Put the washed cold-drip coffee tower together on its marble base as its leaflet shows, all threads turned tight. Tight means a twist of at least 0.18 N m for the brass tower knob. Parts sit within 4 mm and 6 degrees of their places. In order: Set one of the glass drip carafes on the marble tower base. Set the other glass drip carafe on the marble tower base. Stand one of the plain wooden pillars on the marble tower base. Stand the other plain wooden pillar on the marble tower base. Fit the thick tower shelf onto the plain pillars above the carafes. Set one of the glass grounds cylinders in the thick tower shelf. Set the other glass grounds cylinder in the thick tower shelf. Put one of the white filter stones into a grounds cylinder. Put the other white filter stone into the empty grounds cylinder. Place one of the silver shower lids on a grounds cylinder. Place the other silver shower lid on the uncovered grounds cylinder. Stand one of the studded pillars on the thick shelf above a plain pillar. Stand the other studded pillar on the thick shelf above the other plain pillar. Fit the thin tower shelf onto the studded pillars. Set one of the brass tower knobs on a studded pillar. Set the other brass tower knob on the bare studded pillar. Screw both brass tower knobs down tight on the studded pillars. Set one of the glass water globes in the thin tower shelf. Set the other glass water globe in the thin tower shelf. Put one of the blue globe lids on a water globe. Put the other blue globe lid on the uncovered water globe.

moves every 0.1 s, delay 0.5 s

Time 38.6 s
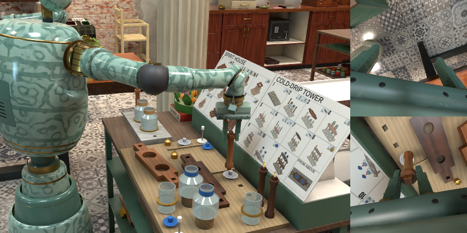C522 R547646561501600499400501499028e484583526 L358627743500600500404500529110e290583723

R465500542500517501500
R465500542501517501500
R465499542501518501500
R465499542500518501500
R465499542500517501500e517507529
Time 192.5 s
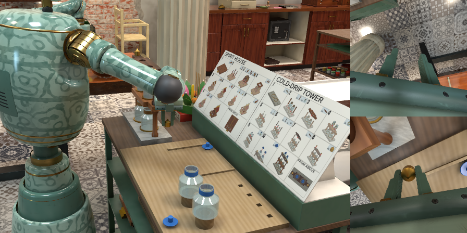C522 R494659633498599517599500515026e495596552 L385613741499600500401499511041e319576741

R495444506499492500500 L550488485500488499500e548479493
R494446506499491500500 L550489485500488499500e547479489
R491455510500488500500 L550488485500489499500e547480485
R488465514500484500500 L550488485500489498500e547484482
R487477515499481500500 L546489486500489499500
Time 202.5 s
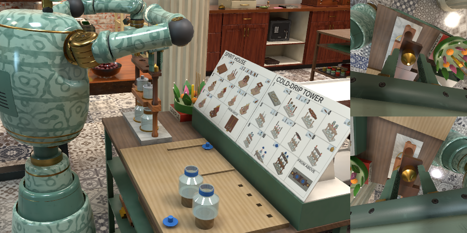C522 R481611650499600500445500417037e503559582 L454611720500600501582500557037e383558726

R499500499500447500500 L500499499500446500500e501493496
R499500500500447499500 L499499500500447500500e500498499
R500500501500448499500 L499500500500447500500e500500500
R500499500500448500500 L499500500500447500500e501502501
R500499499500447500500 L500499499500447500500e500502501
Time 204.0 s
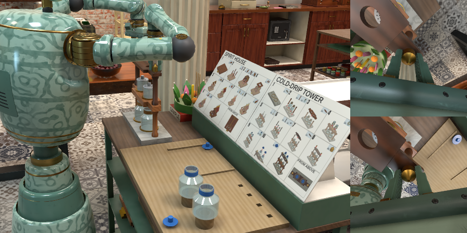C522 R481611650500600500592500462026e505573585 L454610720500600500426500567026e383552724

R499500500501551500500 L500500500500551500500
R499500500501552500500 L499500500500552500500
R500500500500551500500 L499500500500551500500
R500500500500551500500 L500500500500551500500
R500500500501551500500 L500500500500551500500
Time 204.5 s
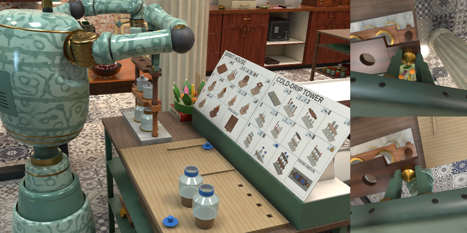C522 R481611650500600500511500401026e504564583 L454610720500600500524500597026e383562727

R500501500501552500500 L499500499500552499500
R500501500500552500500 L499500500500552499500
R499501500500551500500 L500500500500551500500
R500501500500551500500 L500500500500551500500
R500501499500552500500 L500500500500551499500
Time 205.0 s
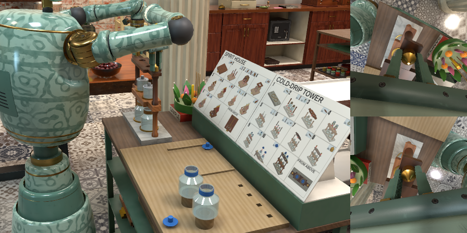C522 R481611650500600500431500428026e503558582 L454610720500600500590501544026e384569727

R500501499500551500500 L500500500501551499500e501507499
R500501499500551500500 L499500500500551499500e500502500
R500501500500552500500 L499500500500552500500e499501500
R500501500500552500500 L500500500500552500500e499500500
R500501499500551500500 L500500500500551499500e499499501
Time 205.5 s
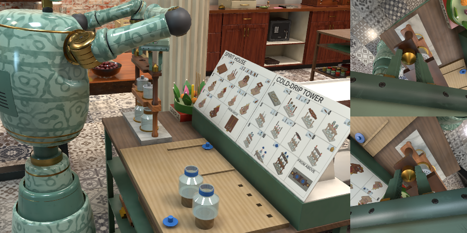C522 R481611651500600500402500518026e500550582 L454610720500600500586500449026e386577726

R500501499500551499500e495490500 L500500500500552499500e500501500
R500501499500551499500e497494501 L499500500500552500500e500503500
R500501499500552500500 L499500500500552500500
R500501499500549500500 L500500500500548500500
R500501499500530499500 L500500501500529500500
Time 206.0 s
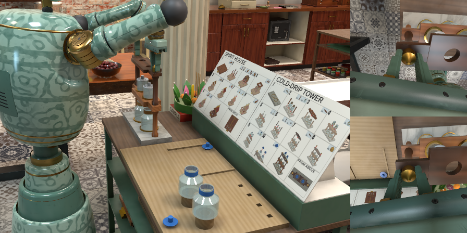C522 R481611651499600500468500595026e496541582 L454611720500600500498500400026e387578726

L500500500500510500500
R500501499500501500500
hold
R500501499500496500511 L499500500500496500511
R500501499500476500500 L499500500500477500500
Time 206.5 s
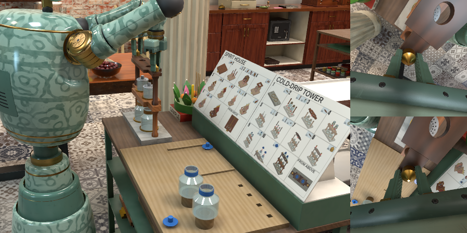C522 R481611651500600500548500588026e494536582 L454611720500600500425500433026e387581725

R500500500500455500500 L500500500500456500500
R500499500500446500500 L500499500500447500500
R500499500500444500500 L500499500500445500500
R499500500500445500500 L500499499500446500500
R499500500500445500500 L499499499500445500500
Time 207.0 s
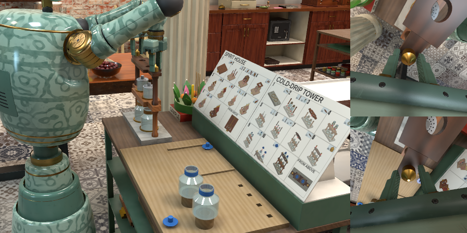C522 R481611650500600500546500589037e493535582 L454611720500600500427500432037e388582725

R499500500500445500500 L499499499500445500500
R500500500500445500500 L500499500500445500500
R500499500500445500500 L500499500500446500500
R500499500500445500500 L500499499499445500500
R499500500500445500500 L499499499500445500500
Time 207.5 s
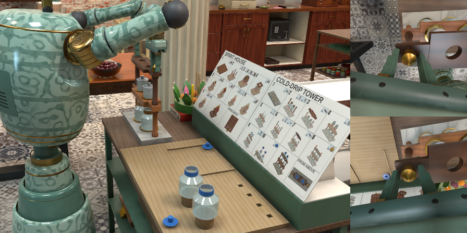C522 R481611650500600500440500580037e499546581 L454611720500600500528501404037e385572727

R499500499500445500500 L499499500500446500500
R499500499500445499500 L500499500500447500500
R500500500500445499500 L500500500500445500500
R500499500500446500500 L499500499500446500500
R499499500500445500500 L499499499500446500500
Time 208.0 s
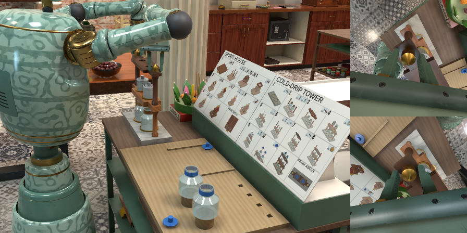C522 R481611651499600500401499489037e502555582 L454611720500600500597500476037e383563727

R499500500500445500500 L500499499500445500500
R499500500500445500500 L500499499500446500500
R500500500500444500500 L500499500500445500500e500481491
R500500499500445500500 L499500500499445500500
R499500499500446500500 L499499500499446500500e500492496
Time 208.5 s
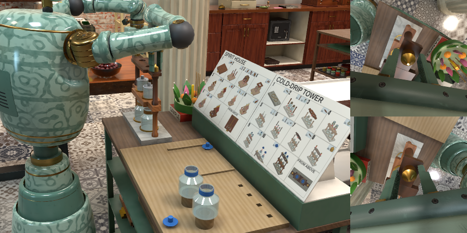C522 R481611651500600500459500409037e504563583 L454611720500600500571500570037e383555725

R499499500501446499500 L499499500500446500500e499499500
R499499500500445499500 L500500500500445500500e500502501
R500500500500446500500 L500500499500446500500e499502501
R500500500500446500500 L499499499500446500500e500498499
R500500499500452500482e500506502 L499499500500453500482e501499500
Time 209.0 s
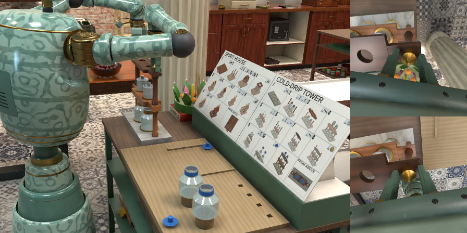C522 R481611650499600500558500418037e505571584 L454611720500600500476500597037e383547721

R499499500500490500500 L500499500500490500500
R499499500500530500500 L499500500500530500500
R500500500500548500500 L499500500500548500500
R500500499500552500492 L500500499500552500500
R500499499500552500500 L500500499500552500493
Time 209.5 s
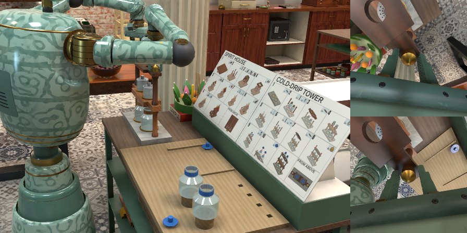C522 R481611650500600500600500497032e505577586 L454611720500600500408500540037e383547721

R499500499500552500500 L499500500500552500500
R499500500500551500500 L499500500500550500500
R499500500500551500500 L499500500500551500500
R500500500500551501500 L500500500500551500500
R500500500501551501500 L500500500500551500500
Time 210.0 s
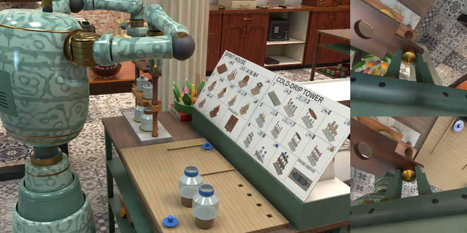C522 R481611650500600500580500440026e505571584 L454611720500600500448500586026e383553724

R499500500501551500500 L499500500500551500500
R499500500500552500500 L499500500500552500500
R499500500500552500500 L499500500500552500500
R500500500501551500500 L500500500500551500500
R500500499501551500500 L500500500500551500500
